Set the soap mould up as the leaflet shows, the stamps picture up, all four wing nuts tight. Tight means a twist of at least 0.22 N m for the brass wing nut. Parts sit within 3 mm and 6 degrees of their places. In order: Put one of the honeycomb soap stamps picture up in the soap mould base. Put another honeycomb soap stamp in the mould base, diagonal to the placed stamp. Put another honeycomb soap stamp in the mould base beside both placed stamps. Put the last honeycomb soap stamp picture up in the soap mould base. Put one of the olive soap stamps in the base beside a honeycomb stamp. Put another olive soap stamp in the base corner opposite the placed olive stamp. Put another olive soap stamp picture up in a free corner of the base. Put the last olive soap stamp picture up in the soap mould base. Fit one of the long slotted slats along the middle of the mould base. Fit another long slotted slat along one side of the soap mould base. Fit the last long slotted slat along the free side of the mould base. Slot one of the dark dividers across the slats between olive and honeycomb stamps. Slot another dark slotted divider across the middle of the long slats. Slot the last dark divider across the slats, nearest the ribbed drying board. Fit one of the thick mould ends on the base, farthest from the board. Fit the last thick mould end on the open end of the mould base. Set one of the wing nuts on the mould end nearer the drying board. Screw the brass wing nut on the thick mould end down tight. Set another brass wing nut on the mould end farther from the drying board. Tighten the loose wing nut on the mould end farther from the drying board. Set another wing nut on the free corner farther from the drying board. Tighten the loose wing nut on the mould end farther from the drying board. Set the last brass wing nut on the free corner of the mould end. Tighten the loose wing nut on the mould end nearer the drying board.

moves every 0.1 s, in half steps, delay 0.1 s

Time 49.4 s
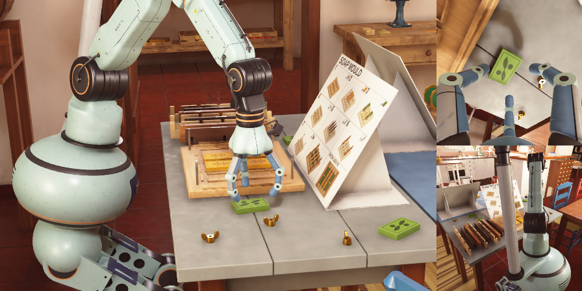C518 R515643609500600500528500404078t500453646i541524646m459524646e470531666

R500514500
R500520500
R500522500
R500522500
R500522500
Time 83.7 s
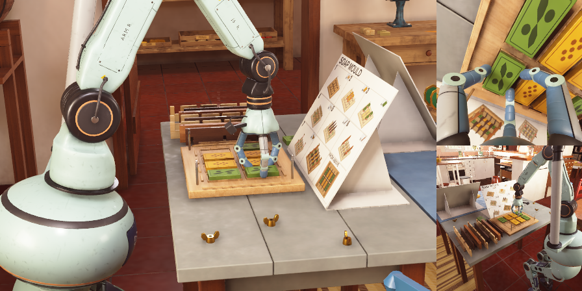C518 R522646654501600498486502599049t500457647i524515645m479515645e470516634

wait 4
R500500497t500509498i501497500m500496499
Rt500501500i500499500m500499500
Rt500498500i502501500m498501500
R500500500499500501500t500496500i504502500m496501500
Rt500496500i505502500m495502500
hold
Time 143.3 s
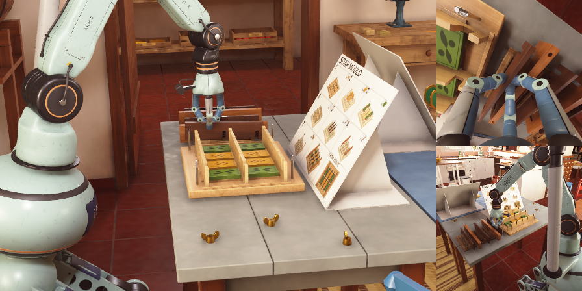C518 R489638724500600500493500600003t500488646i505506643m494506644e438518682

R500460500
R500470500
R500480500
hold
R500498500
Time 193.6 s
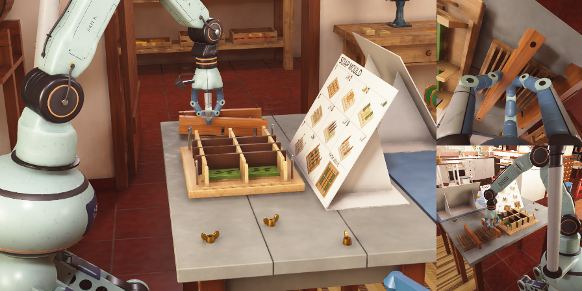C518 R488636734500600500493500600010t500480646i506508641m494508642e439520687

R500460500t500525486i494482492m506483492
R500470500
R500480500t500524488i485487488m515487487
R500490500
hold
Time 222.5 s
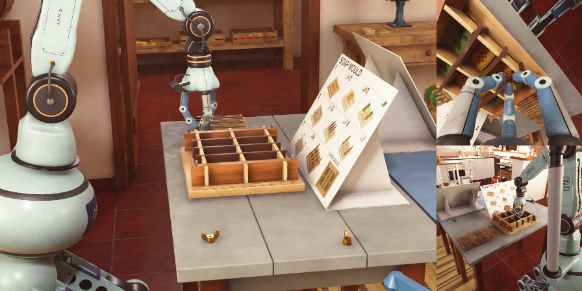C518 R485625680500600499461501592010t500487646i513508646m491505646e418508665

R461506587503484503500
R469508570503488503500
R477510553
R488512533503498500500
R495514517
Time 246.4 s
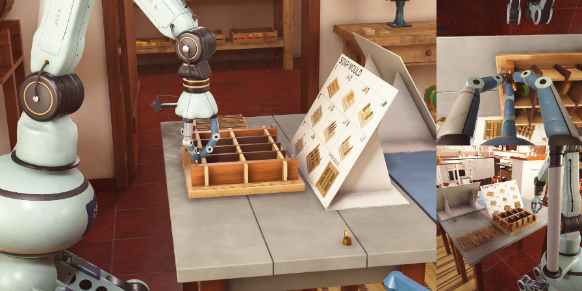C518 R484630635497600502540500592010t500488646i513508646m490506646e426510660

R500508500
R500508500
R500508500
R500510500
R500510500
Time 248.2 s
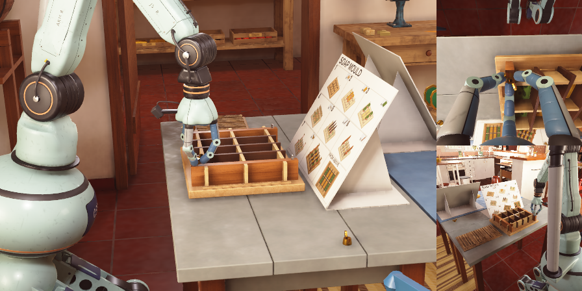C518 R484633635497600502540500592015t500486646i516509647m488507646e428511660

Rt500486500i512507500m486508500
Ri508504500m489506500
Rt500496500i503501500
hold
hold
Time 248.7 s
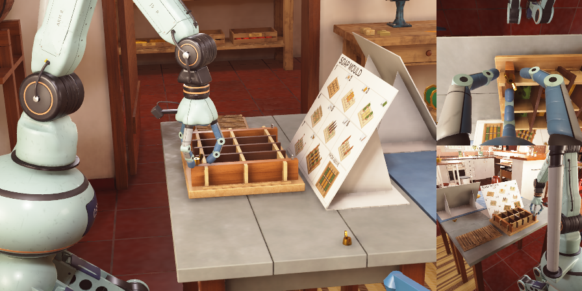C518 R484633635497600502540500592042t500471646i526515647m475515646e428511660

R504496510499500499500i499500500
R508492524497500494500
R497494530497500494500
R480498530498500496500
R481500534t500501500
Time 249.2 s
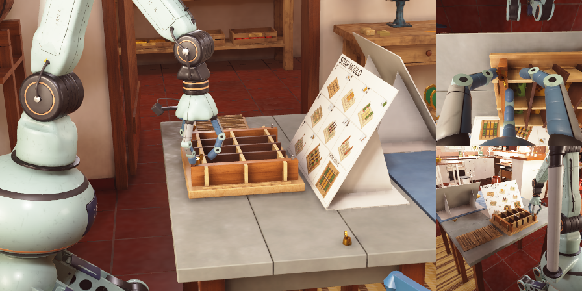C518 R484632640500600500539500592043t500470647i525515647m475515646e425510661

R495500540
R514500535
R530500523t500504499
R538500506
R541500489t500505499
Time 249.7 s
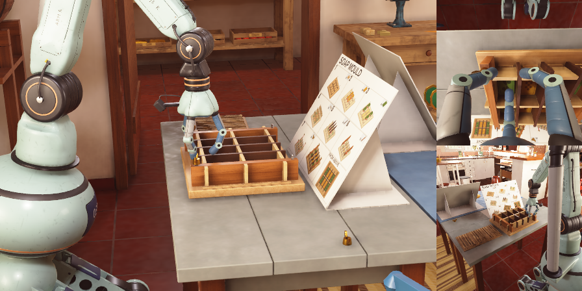C518 R486632648500600500540500592043t500469647i525515647m475515646e424510663

R529500472
R515500461
R493502463
R477502469t500497501
R464502485t500495501
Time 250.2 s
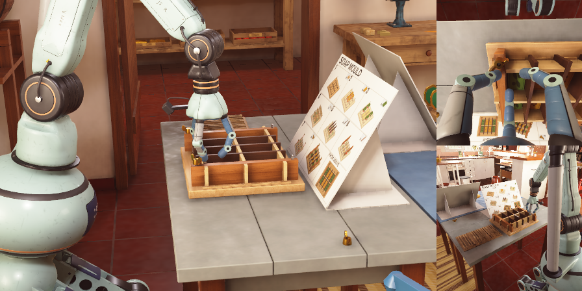C518 R490632640500600500540500592038t500477645i525515647m475515646e429511661

R459502502t500493502
R461502521t500493502
R474502536
R495500540
R514500535
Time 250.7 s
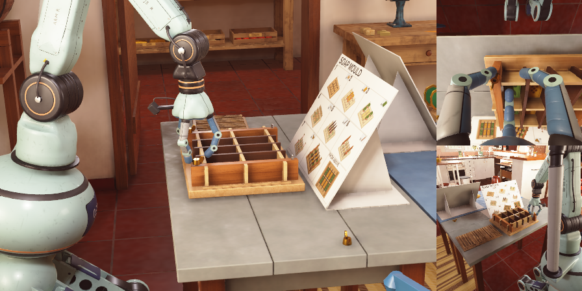C518 R482632644500600500539500592045t500466648i525515647m475515646e423509662

R530502523t500504499
R540502507t500506498
R538500489t500507498
R532500472t500505499
R513500463t500502500
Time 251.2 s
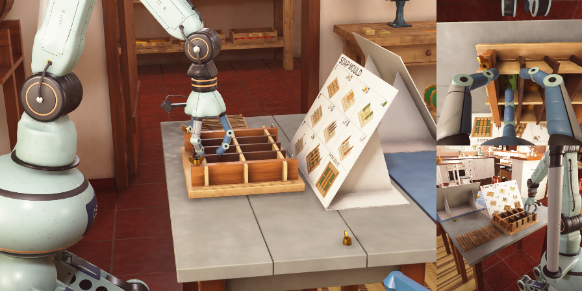C518 R490632646500600500540500592041t500473646i525515647m475515646e427511662

R493502461
R477502469t500497501
R464500485t500495501
R460500504t500494502
R461502521t500494501
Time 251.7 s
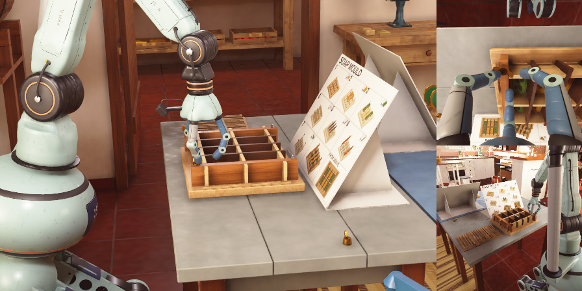C518 R487632639501600500539500592040t500473646i525515647m475515646e427511661

R475502535t500497501
R494502541
R516500535t500503500
R533500523
R540500505t500506499
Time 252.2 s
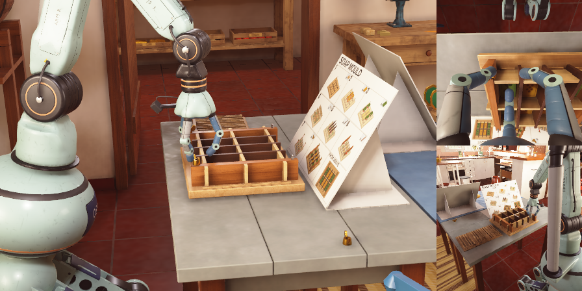C518 R485633647500600500539500592045t500466648i525515647m475515646e423509663

R539500488t500506498
R529500472t500505498
R515502461t500502499
R493502463
R475502471t500497501
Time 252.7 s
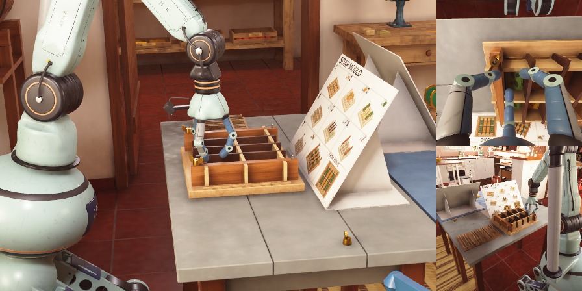C518 R491633642500600500540500592039t500476645i525515647m475515646e429511661

R463500487t500496501
R459500505t500494502
R462502522t500494502
R474502536
R495502540
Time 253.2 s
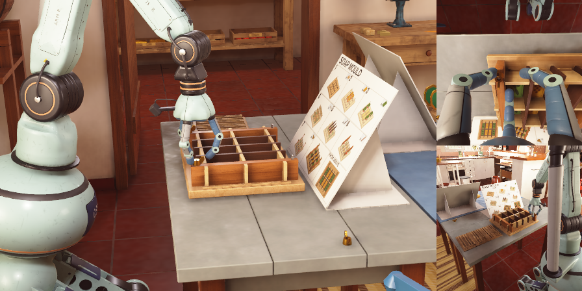C518 R483633642501600500539500592044t500468647i525515647m475515646e424510662

R516502535
R533500520t500504499
R541500506t500505499
R538500486t500506499
R530500471t500505499
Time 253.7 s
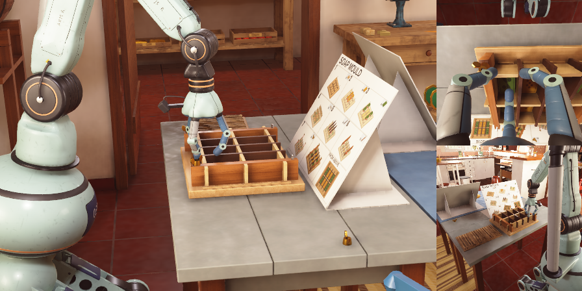C518 R489633647500600500540500592043t500470647i525515647m475515646e426510662

R512502462
R492502462
R475500474t500497501
R463500490t500500501i498499500m501499500
R471498489i496498500m503498500
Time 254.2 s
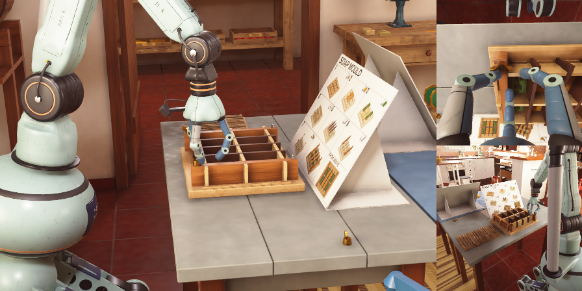C518 R488633639500600500539500592039t500476645i525515647m475515646e428511661

R485498481t500502501i496497500m505497500
R498498482t500498501i496497500m508495500
Ri496497500m503498500
Ri496498500m504498500
Rt500503499i498499499m501499499
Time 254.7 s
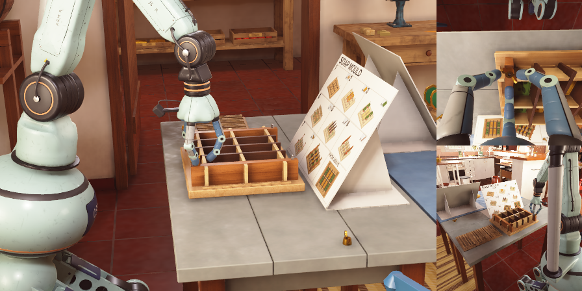C518 R486632636500600500539500592030t500475647i520511647m481511646e426510660

Rt500501500i499500500m501500500
Rt500505500i498499500m502499500
hold
Rt500504498i495497498m504498498
Rt500501500i499500500m500500501
Rt500503499i496498499m503498499
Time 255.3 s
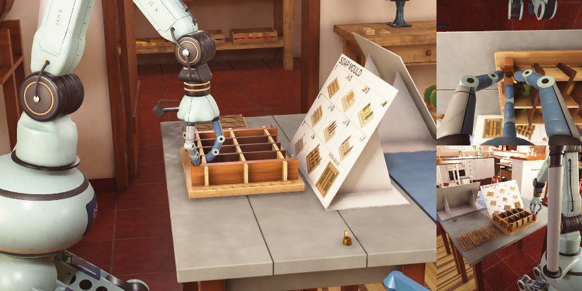C518 R486632636500600500540500592021t500480646i515509646m484509645e426510661

Rt500507498i492496497m507496497
Rt500500501i501501501m500500501
Ri503502501
Ri504502501
hold
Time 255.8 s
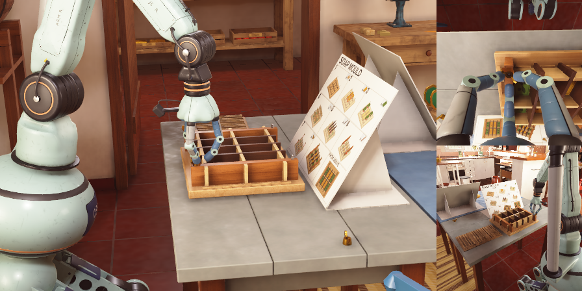C518 R486632636500600500540500592019t500482646i515509646m485509646e426510661

R500500497500530500500i501500500
R500500494500572500500
R498500493501598501500
R497500492501608501500i499500500
R496500493500610500500
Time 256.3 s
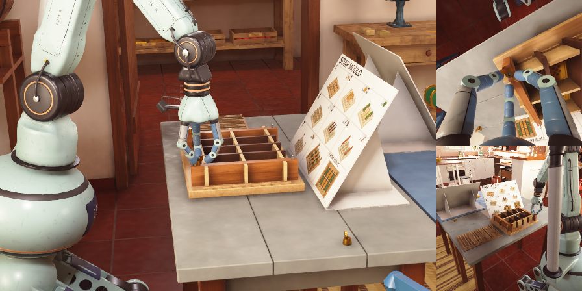C518 R486632635500600500582500558022t500481647i518509647m484509647e427511660

R493500493500612500500
R491500495500614500500i498500500
R491500497501612501500i497500500
R493500499500598500500t500501499
R494500500500580500500i496500499
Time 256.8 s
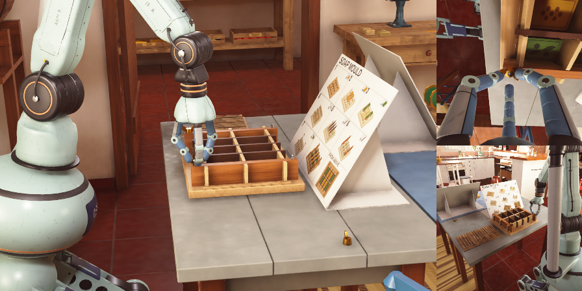C518 R484632633500600500591500460023t500481647i519509648m484509647e426510660

R496500502500568500500i494501498
R497500503500564500500i493501498
R497500506500564500500
R499500504500564500500i491502497
R502500504500552500500t500498501i489502497
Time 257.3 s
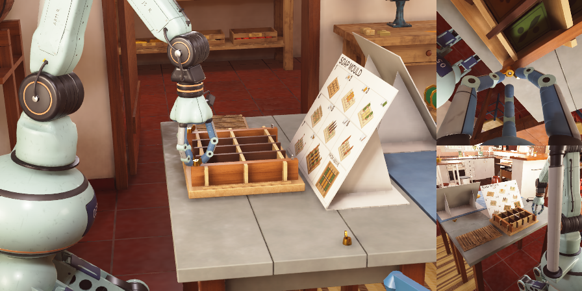C518 R482632634500600500550500414023t500483646i522509648m484509647e425510661

R503500503501536499500
R503500500500486500500i486502496
Ri485502496
Rt500497501i484502495
Ri485501495
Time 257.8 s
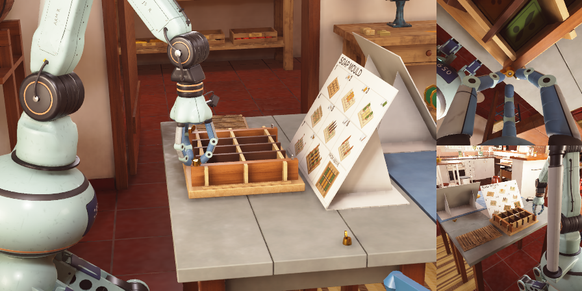C518 R482632634500600500544500410023t500482646i520509647m484509647e424510661

Ri484501495
R501500499500490500500t500489502i489505496m494503500
R503500497500468500500t500488501i490505495
R503500497500452500500t500488501i491506495
R503500497500452500500i493505496
R501498496500462500500t500501500i495503498
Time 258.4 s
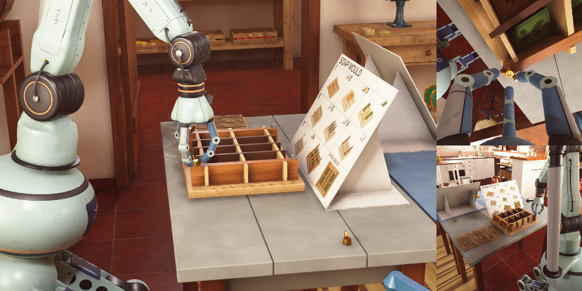C518 R483632634500600500565500424034t500470647i516514645m479512647e425510661

R500496497499472499500t500505500i497503499
R501496499499482499500i498503500
R500494500t500503499i500501500
R500494500i504497501
R500496500i507495502
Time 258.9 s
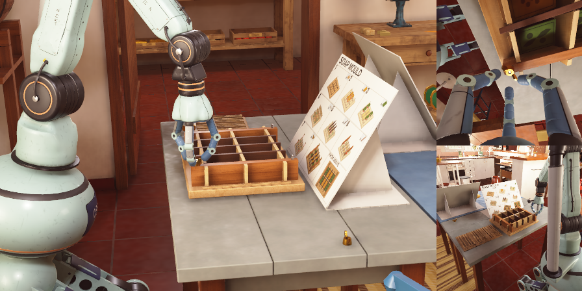C518 R483631633500600499578499438032t500475647i513518644m478512647e424510661

Ri507496502
hold
Ri503499501
R500492500t500498501i503500501m498501500
R500476500
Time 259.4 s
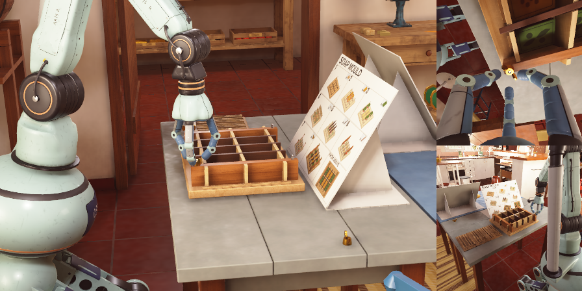C518 R483631633500600499578499438034t500475646i521513646m478512647e424510661

R503468491500494500500t500498500
R506472476500484500500i501501500
R513480454500468500500t500503499i497499499m504498499
R518490434500446500500t500508498i492496497m509495497
R521496426499430501500t500501500i498499500m503499499
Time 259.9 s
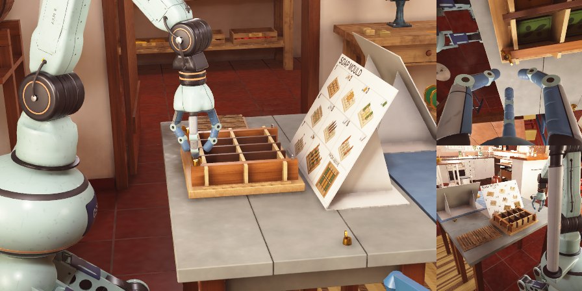C518 R485624626500600500588499453035t500474646i522513646m478512647e422509661

R519502430499430501500t500504499i494496498m507496498
R517504439500440500500t500499501i502501501m497502501
R514508450500458500500i502501501
R509508464499474499500
R504504484499488499500m498501501
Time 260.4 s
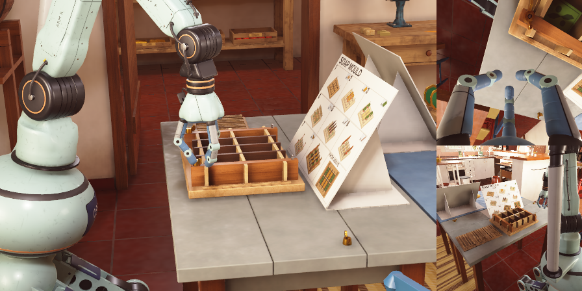C518 R489625609500600501600500503029t500477646i519511646m481511646e431513653

R500500497
hold
hold
B503499500
B514496500
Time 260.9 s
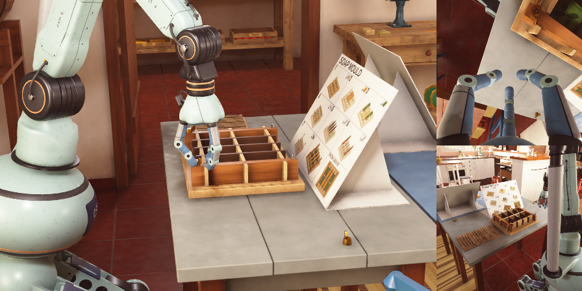C518 R489625608500600500600500507031t500477646i520512646m480512647e432513652

B529493500
B543490499
B549488499
B547488500
B537491500
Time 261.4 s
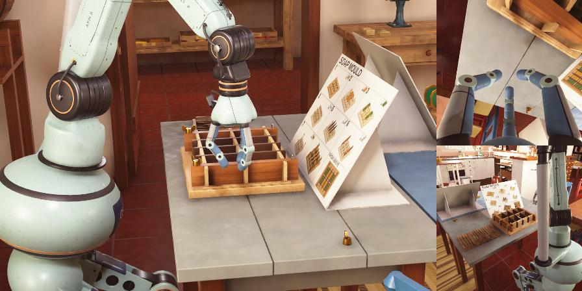C518 R509625606500600500600500506031t500477646i520512646m480512647e449513650

B523495500
hold
hold
hold
hold
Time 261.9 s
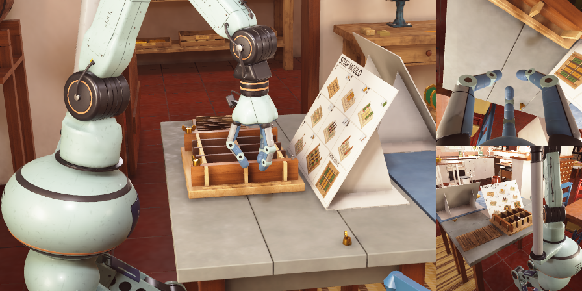C518 R517625605500600500600500506031t500477646i520512646m480512647e460513649

hold
hold
hold
R515500487
R535500469
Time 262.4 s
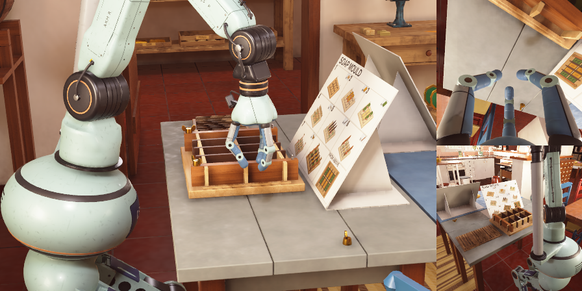C518 R517625605500600500600500506031t500477646i520512646m480512647e460513649

R553502453
R566500442
R579500431
R584500426
R580504430
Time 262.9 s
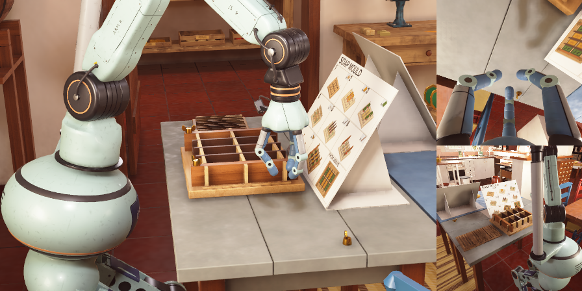C518 R534625590500600501600500506031t500477646i520512646m480512647e472521639

R573508437
R565512443
R557516449
R548524458
R542530465
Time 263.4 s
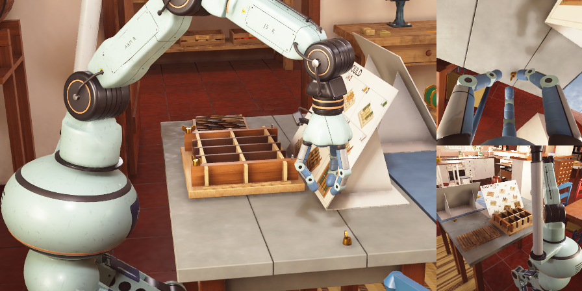C518 R552628573500600501600500506031t500477646i520512646m480512647e486537625

R533536471
R526540475
R518546484
R512546490
R507538496
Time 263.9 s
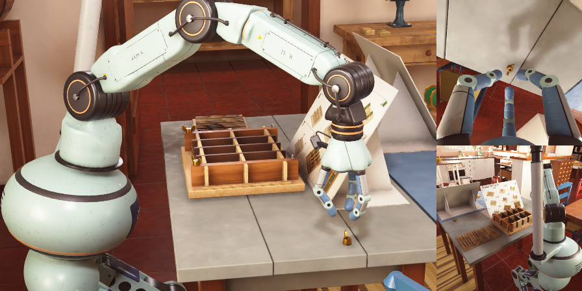C518 R559639567500600500600500506030t500477646i520512646m480512647e493550618

R501528499
R500516500
hold
hold
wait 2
R504506498
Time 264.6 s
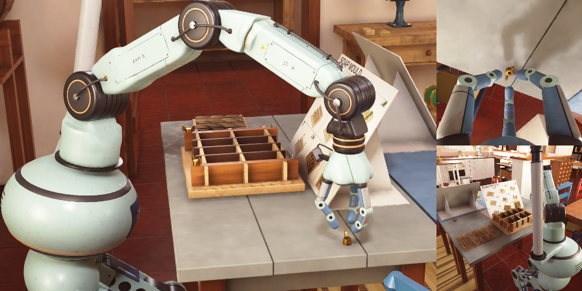C518 R560644566500600500600500506030t500477646i520512646m480512647e495553617

R507514498
R504520498
R501522499
R500522500
R500522500
